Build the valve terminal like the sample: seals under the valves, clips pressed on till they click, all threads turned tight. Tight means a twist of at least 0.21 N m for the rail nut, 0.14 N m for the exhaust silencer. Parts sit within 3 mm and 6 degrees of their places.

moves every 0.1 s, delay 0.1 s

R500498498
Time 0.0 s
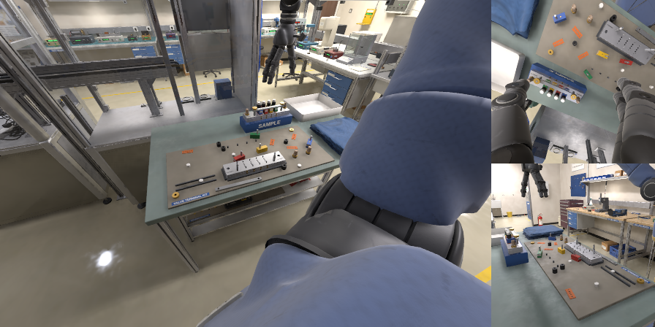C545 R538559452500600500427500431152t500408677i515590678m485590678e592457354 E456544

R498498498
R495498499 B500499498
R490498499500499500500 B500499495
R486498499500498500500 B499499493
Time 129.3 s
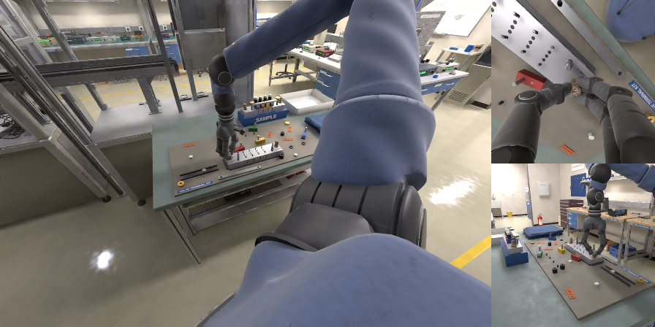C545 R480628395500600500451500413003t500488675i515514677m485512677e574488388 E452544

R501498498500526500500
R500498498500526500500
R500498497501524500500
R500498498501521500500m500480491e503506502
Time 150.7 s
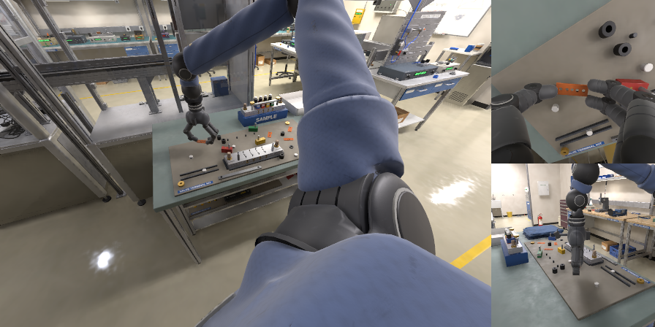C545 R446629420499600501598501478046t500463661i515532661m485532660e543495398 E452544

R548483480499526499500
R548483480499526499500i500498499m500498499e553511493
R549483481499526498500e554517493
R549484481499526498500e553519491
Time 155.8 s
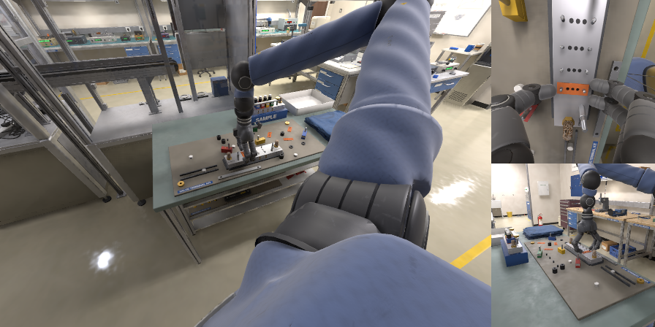C545 R497634400500600500538500408054t500461662i515537663m485537663e596505387 E452544

R502471500500498500500t500501501i500501502m500501503
R505460502500496500500m500501502
R513456507500493500500t500501501i500501502m500500502e520496486
R521459513500488499500e525502486
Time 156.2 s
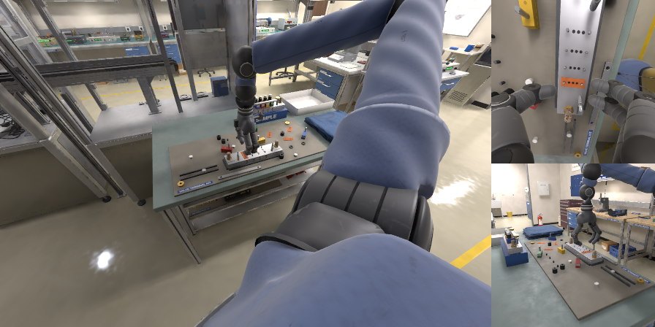C545 R498624401499600500541500409055t500461662i515538664m485538665e600502383 E452544

R529472519500483499500e527511487
R534487523500480499500e527517489
R537499525500479499500e523509487
R538506525500478499500e514484482
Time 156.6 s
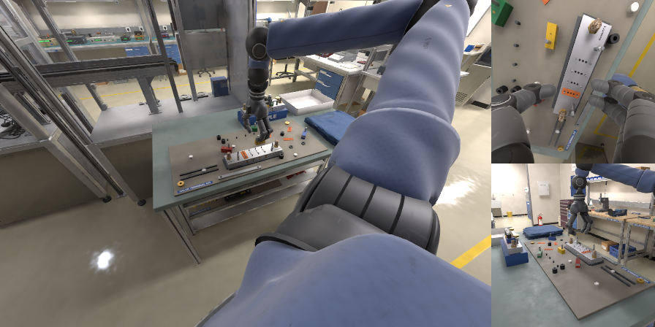C545 R511612410499600500563501423054t500461663i515538665m485538665e612507377 E452544

R540511525501477498500e504461478
R542513527501477499500e499458478
R544515528501476500500e502477484
R545517529501476500500
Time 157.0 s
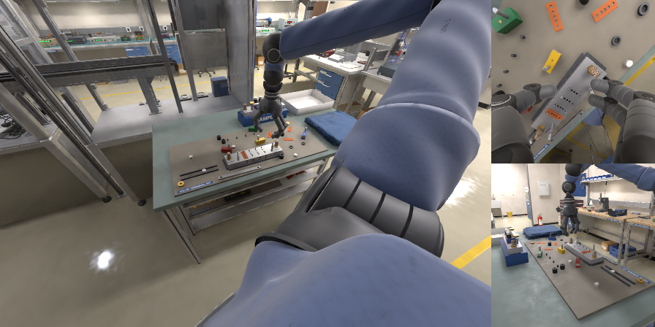C545 R528618422500600499585500448054t500461663i515537665m485538665e615494369 E452544

R545517529501476500500
R544517529501475500500
R542515527502476500500
R539514525502478499500
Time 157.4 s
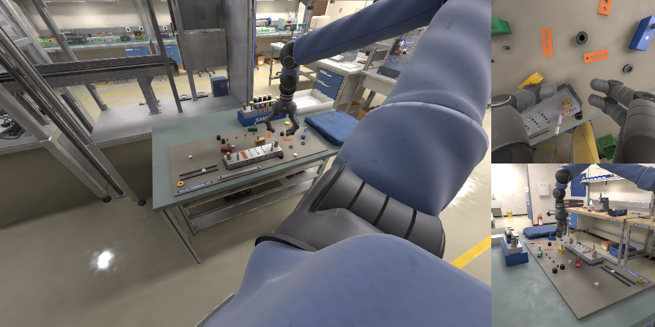C545 R546626434499600499598501482054t500461663i515537665m485538665e617492365 E452544

R533511521501481499500
R523508514501487499500
R513504508501493500500
R506501502501497500500
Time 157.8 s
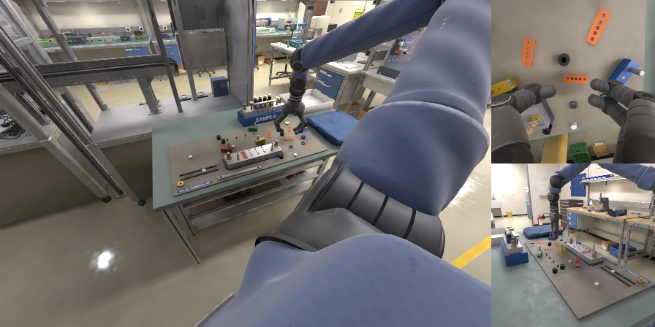C545 R558631443500600499600500505054t500461663i515537665m485538665e616491365 E452544

hold
hold
hold
hold
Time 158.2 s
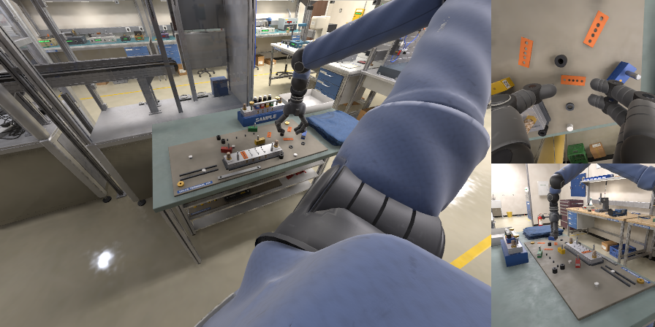C545 R559631443500600500600500507054t500461663i515537665m485538665e617491365 E452544

hold
R500502499
R499507499
R499515499500501500500
R499519499500502500500
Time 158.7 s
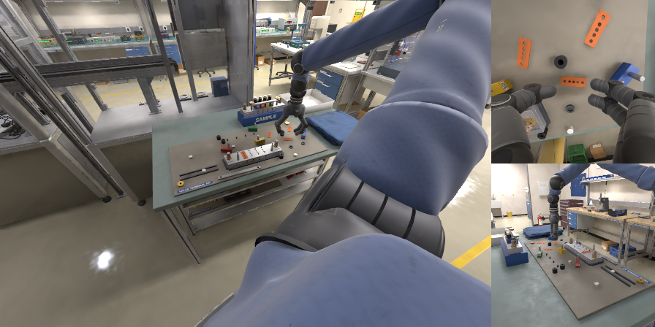C545 R559633443500600500600500507054t500461663i515537665m485538665e617492366 E452544

R499517498
R499512498501501500500
R499507498
R499504498
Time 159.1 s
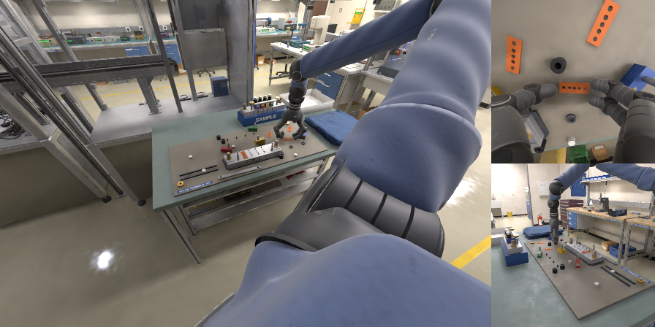C545 R558641443500600500600500505054t500461663i515537665m485538665e617497368 E452544

R500502499
hold
hold
R500500499t500503497i500496495m500496495
R500501499t500506495i500495495m500495495
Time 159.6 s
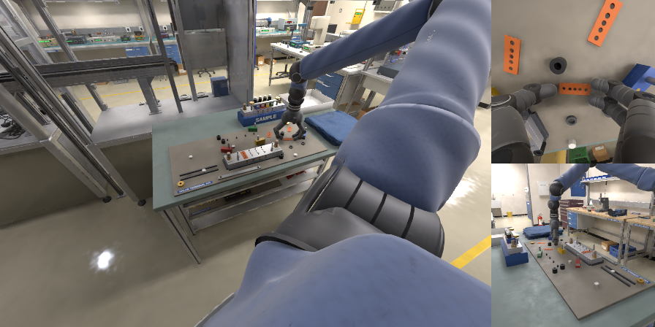C545 R558642443500600500600500505054t500461663i515537665m485537665e617498369 E452544

R500501499t500505496
R500500499i500498499m500498499
R500499498t500499502i500499500m500499500
R500499498t500499503i500498499m500498499
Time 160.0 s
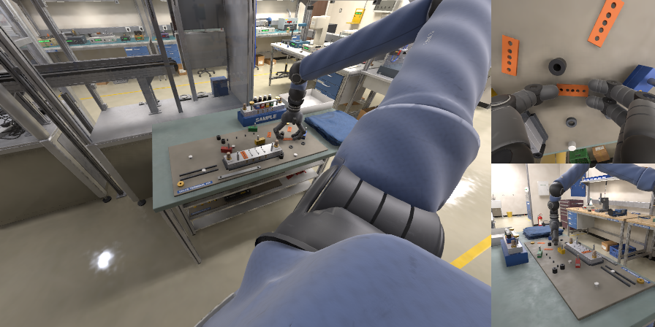C545 R558643443500600500600500505046t500464659i515533660m485533660e617499369 E452544

Rt500501503i500497499m500497499
hold
Rt500502499i500496499m500497499
hold
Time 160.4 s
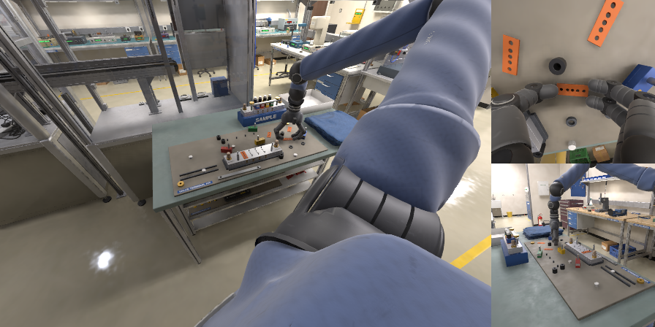C545 R558642444499600500600501505046t500464661i515533660m485533660e617499369 E452544

R500501499500500499500
hold
hold
hold
R500495499
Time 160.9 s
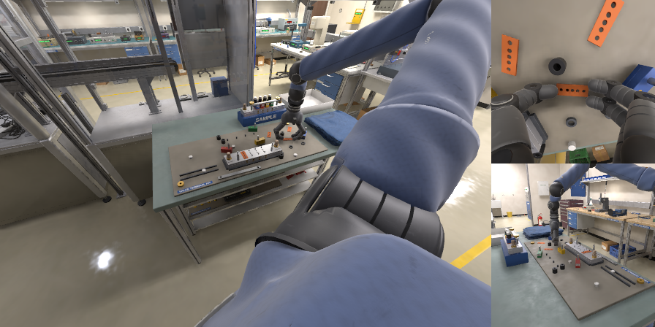C545 R558643444500600500600500505047t500464660i515533660m485533660e617499369 E452544

R499490498500501500500
R497482496500503500500
R492474492500507500500t500504499i500498500m500498500
R480470482500518500500
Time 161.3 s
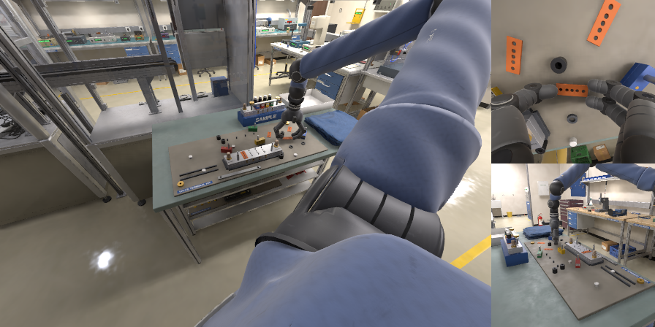C545 R558639443500600500600500503047t500463661i515532660m485532660e617497368 E452544

R469471471500528500500
R463473466500534500500
R460473465500536500500
R460473465499537500500
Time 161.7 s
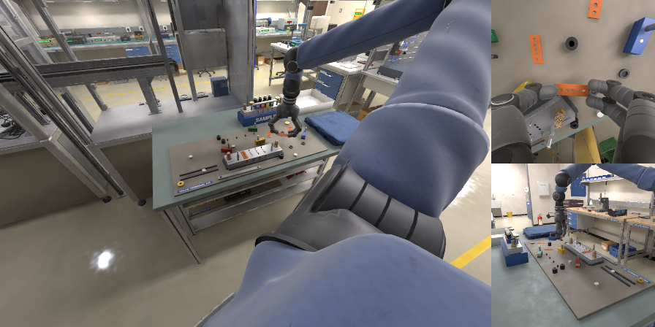C545 R547628433500600501594500467046t500464661i515533661m485533660e619494365 E452544

R460475465499536500500
R460483465499536500500
R461492465499535501500
R469511472499528501500e485502514
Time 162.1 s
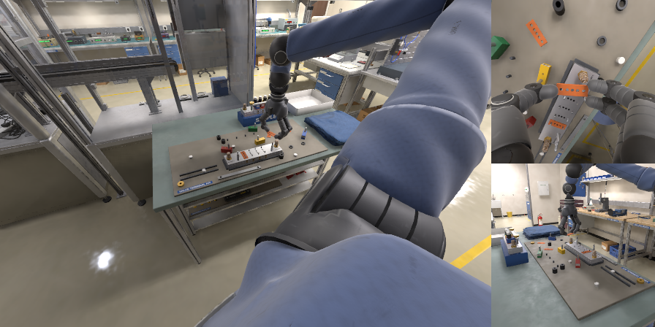C545 R530618419501600501564501424046t500464661i515533661m485533660e618496367 E452544

R479529480499520500500e482502516
R489532489499511500500e489511515
R496525495e499517510
R500511498
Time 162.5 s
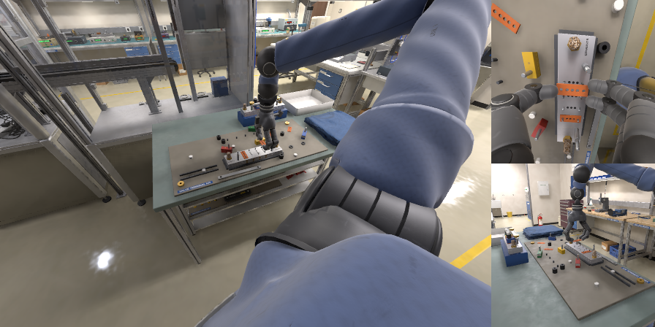C545 R521627410501600500538500407046t500464661i515533661m485533660e612498373 E452544

hold
R500498498
hold
hold
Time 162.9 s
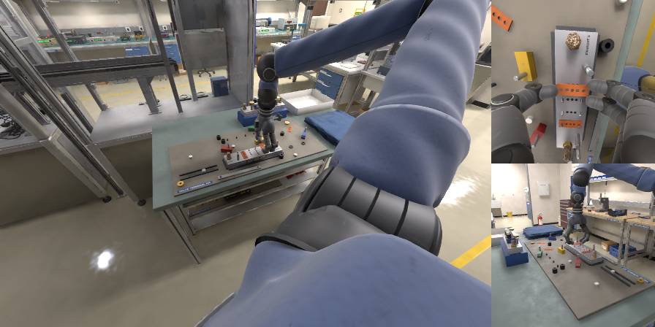C545 R520630410500600500537500407046t500464661i515533661m485533660e612500374 E452544

hold
R500499499
R500499499
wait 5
R501501498
R501503497500499500500
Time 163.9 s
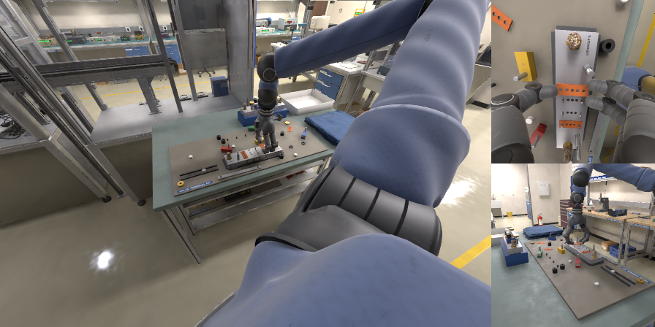C545 R520630410500600500537500407046t500464661i515533661m485533660e612500374 E452544

R501505498
R501505498
hold
hold
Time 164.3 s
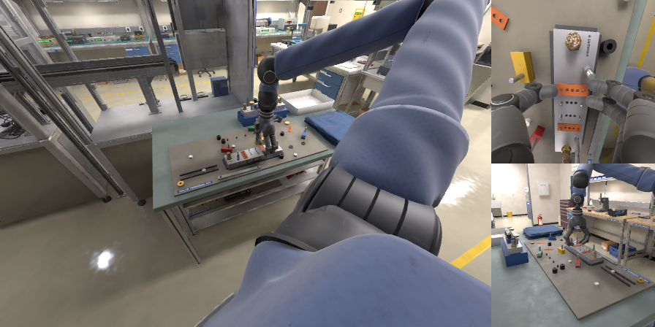C545 R521633410500600500538500408046t500464661i515533661m485533660e613501374 E452544

hold
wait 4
R499499498
R499501498
R500502499
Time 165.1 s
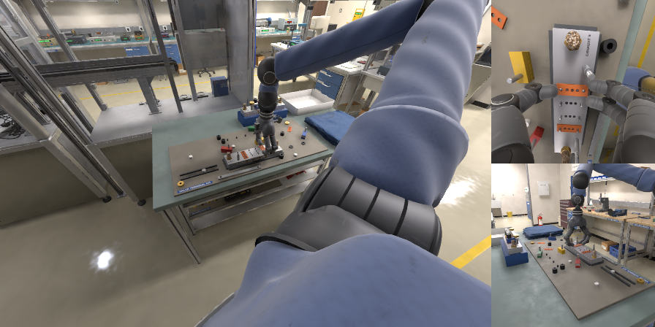C545 R521633410500600500538500408046t500464661i515533661m485533660e613502374 E452544

R500502499
hold
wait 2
Rt500502499i500499500m500499500
Rt500499500i500499500m500499500
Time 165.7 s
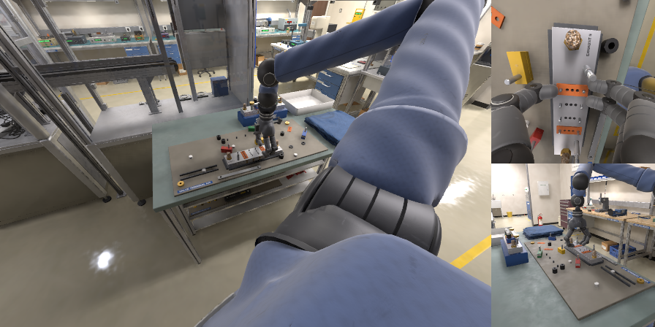C545 R521634410500600500538500408046t500464661i515533661m485533660e612502375 E452544

Rt500498503i500502500m500502500
Rt500497504i500503501m500503501
Rt500498504i500506505m500506505
Rt500498501
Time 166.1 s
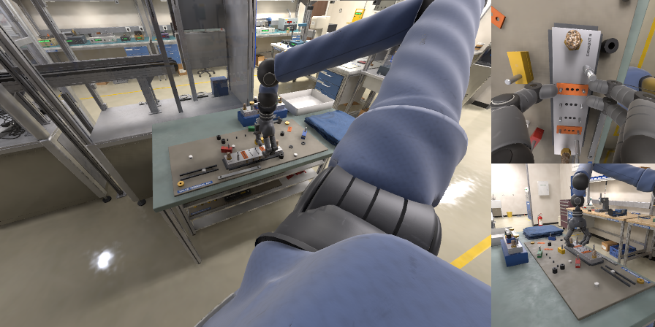C545 R521634410500600500538500408049t500463663i515535661m485535661e612502375 E452544

hold
hold
Rt500498500
hold
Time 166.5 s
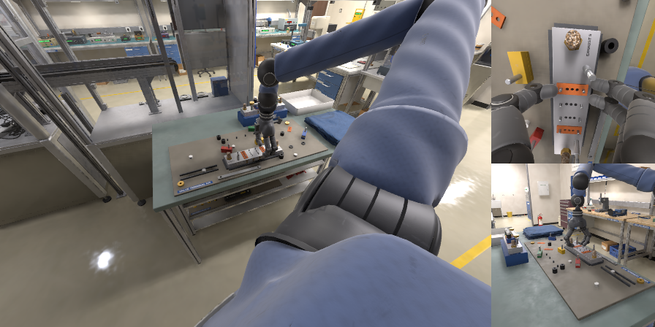C545 R521634410500600500538500408053t500463663i515539666m485539665e613502375 E452544

Rt500497500
Rt500496501
hold
R500496498t500507496i500491494m500491494
R500491498t500503500i500498499m500498499
R501480500t500508499i500494499m500494499
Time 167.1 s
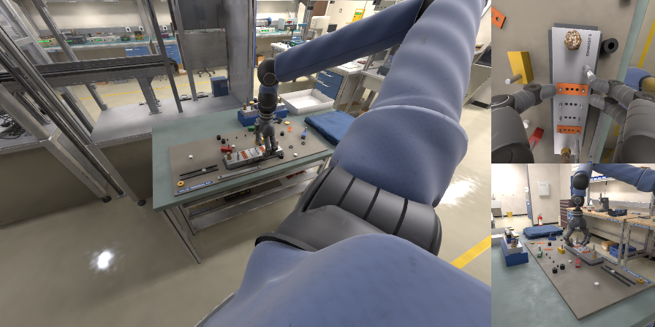C545 R521634410500600500538500408052t500462662i515537665m485537664e613502375 E452544

R502467502500499500500t500512496i500491498m500491498
R507460508500496500500t500502498i500494497m500494497
R514460518500492500500t500495502i500503500m500503500
R522470528500488500500t500499501i500499499m500499499
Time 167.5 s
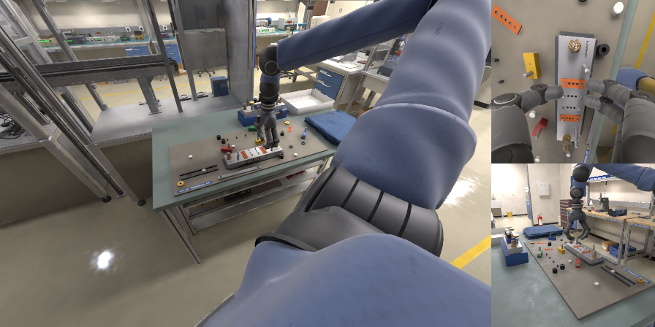C545 R522622411500600500540500409032t500473658i515528661m485528661e614495370 E452544

R528485536500486500500
R531499539500484500500
R532508540500484500500i500498499
R532512539500484499500
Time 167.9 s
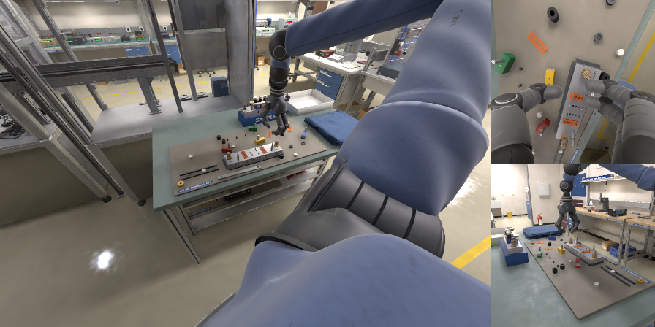C545 R533615426499600500558500418034t500472659i515528661m485528660e615490365 E452544

R532513538501484499500
R531513538501484499500
R531513538501484500500
R531513538502484500500
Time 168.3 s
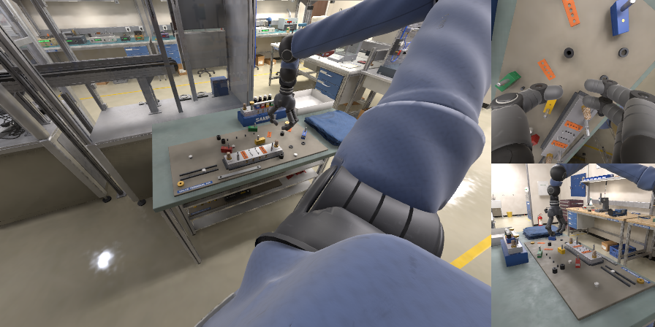C545 R546621443500600499575499434032t500472659i515527660m485527660e613491368 E452544

R532513538502484500500
R530512536501485499500
R528512534501486499500
R521509527502489500500
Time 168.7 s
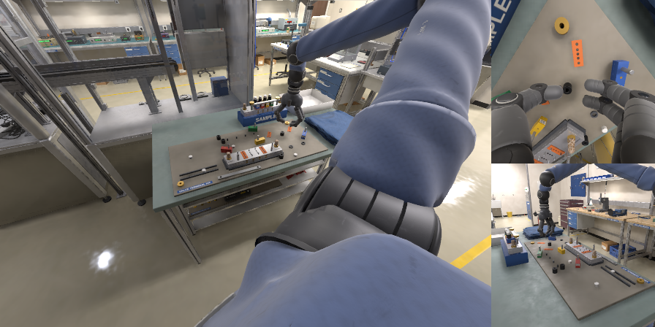C545 R558626457499600499587500451032t500472659i515527660m485527660e609494373 E452544

R514505518502492500500
R508502508
R503500502
hold
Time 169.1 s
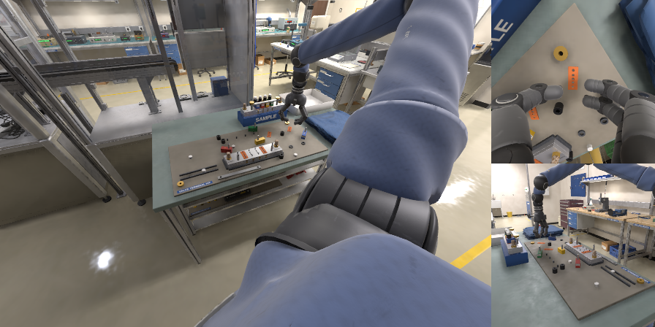C545 R566630468500600499594500465032t500472659i515527660m485527660e606495375 E452544

hold
hold
hold
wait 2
R500496498500505500500t500491501i500509502m500508502
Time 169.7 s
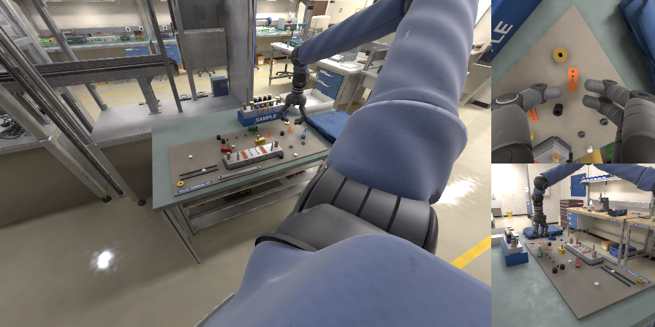C545 R566631469500600500594500465032t500472659i515527660m485527660e606495376 E452544

R500494499500512500500t500489504i500511504m500510504
R500494499500524500500i500509504m500509504
R500496499500535500500
R500497500500543500500
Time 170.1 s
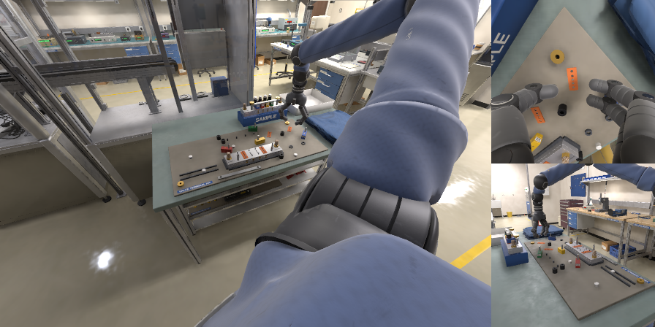C545 R566630469500600500589500454049t500464661i515535663m485534663e608497375 E452544

R500499500500548500500
R500500500501550500500
R500501499500549499500
R500500499500545499500e502517506
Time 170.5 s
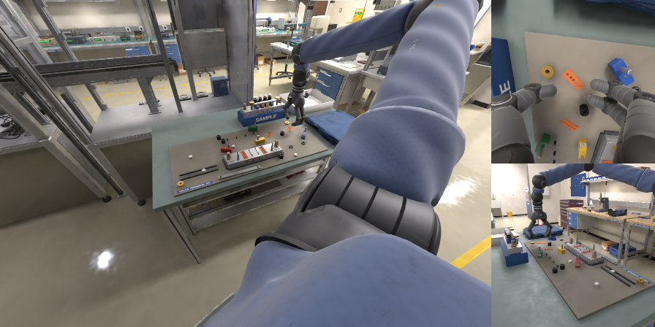C545 R566630469499600500533500406053t500461663i515537664m485537665e613506375 E452544

R499500500500540500500e496504505
R500500499500530500500
R500500498500519500500
R500499498500509500500
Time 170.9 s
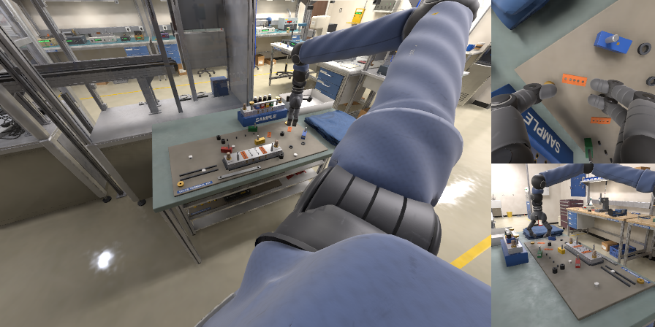C545 R566631470500600500476500403053t500461663i515537664m485537665e614509376 E452544

hold
hold
R500498499
hold
hold
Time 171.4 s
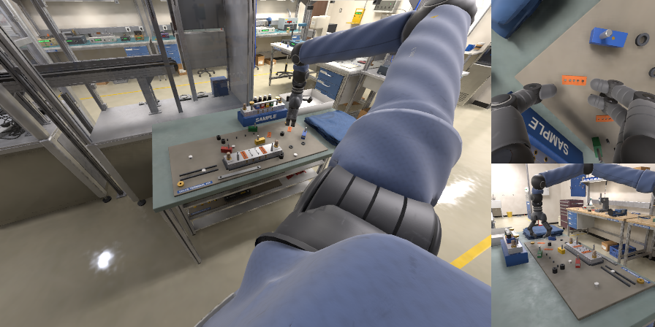C545 R566631470500600499469499405053t500461663i515537664m485537665e615511377 E452544

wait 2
R500502498
R500507498501500500500
R501515498
R501519498
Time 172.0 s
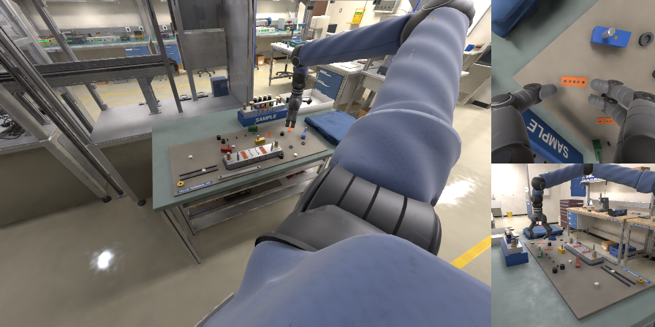C545 R566633470500600500469500405053t500461663i515537664m485537665e615512377 E452544

R501517498
R500511498
R500507498
R500505498
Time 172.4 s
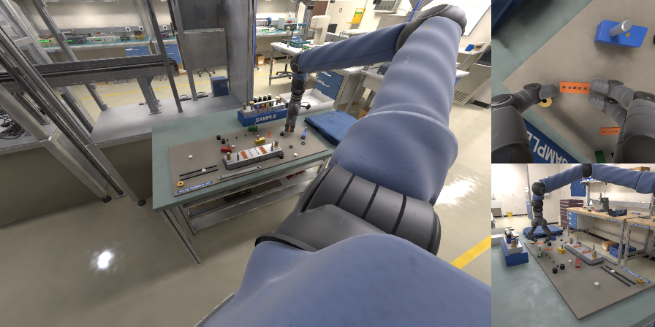C545 R566641469500600500469500405053t500461663i515537664m485537665e615516378 E452544

hold
hold
R500500498t500503498i500496496m500496496
R500501498t500506496i500495496
Rt500505496m500496496
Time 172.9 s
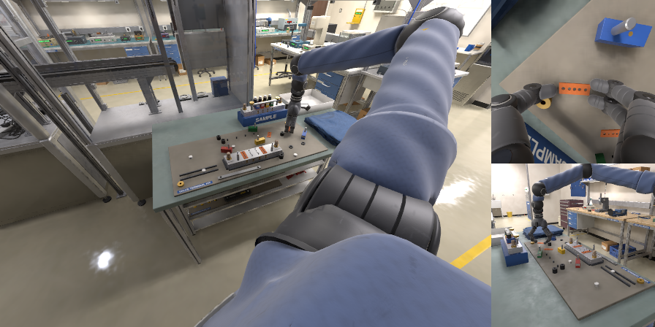C545 R566642470500600500469500405052t500462662i515536664m485536664e615517378 E452544

R500500498i500498499m500498499
Rt500498501
R500499498t500499503i500497499m500497499
Rt500501503
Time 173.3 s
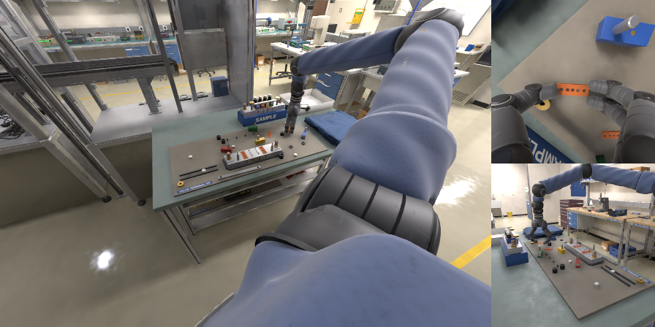C545 R566643470500600500469500405046t500464659i515533661m485533661e615517378 E452544

Rt500502501i500496499m500496499
R501500499t500503499
hold
hold
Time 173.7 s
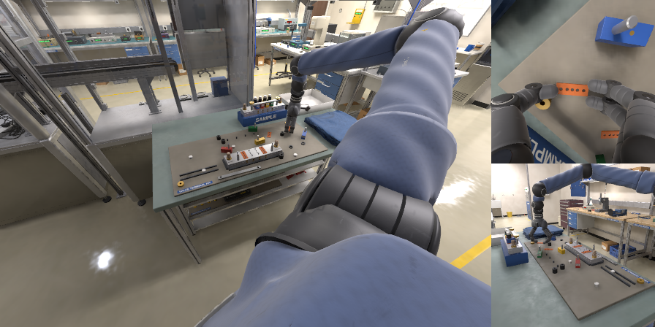C545 R566642470500600501469500405046t500464661i515533661m485533660e615517379 E452544

hold
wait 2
R500495498
R500490498
R498481496
